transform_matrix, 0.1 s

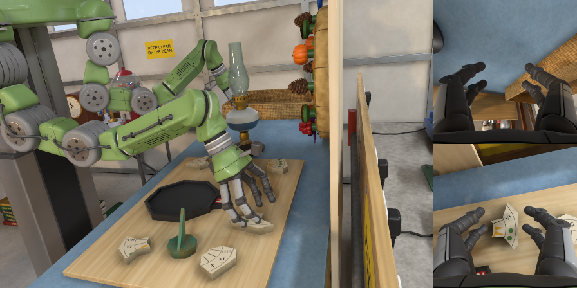R 713 -140 57, 45 -4 -89, -11 -99 0, 67, tips 18 -42 147, 18 41 146, -18 41 146, -18 -41 146. L 431 523 125, 31 29 -90, -55 83 8, 68, tips 18 42 147, 18 -42 146, -18 -42 146, -18 42 146. Base. Camera 938 -742 446, -42 84 -34, 91 40 -12
right matrix: 0.886 -0.107 0.451 0.713 -0.097 -0.994 -0.045 -0.140 0.453 -0.004 -0.891 0.057; gripper: 0.067; thumb: 0.018 -0.042 0.147; index: 0.018 0.041 0.146; middle: -0.018 0.041 0.146; ring: -0.018 -0.041 0.146
left matrix: -0.774 -0.552 0.311 0.431 -0.474 0.830 0.294 0.523 -0.420 0.080 -0.904 0.125; gripper: 0.068; thumb: 0.018 0.042 0.147; index: 0.018 -0.042 0.146; middle: -0.018 -0.042 0.146; ring: -0.018 0.042 0.146
base: 0.000 0.000 0.000

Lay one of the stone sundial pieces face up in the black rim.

right matrix: 0.886 -0.107 0.452 0.713 -0.097 -0.994 -0.044 -0.140 0.454 -0.005 -0.891 0.044; gripper: 0.055; thumb: 0.018 -0.034 0.147; index: 0.018 0.033 0.146; middle: -0.018 0.033 0.146; ring: -0.018 -0.033 0.146
left matrix: -0.774 -0.552 0.310 0.431 -0.474 0.830 0.294 0.523 -0.420 0.080 -0.904 0.124; index: 0.018 -0.042 0.147; middle: -0.018 -0.042 0.147; ring: -0.018 0.042 0.147
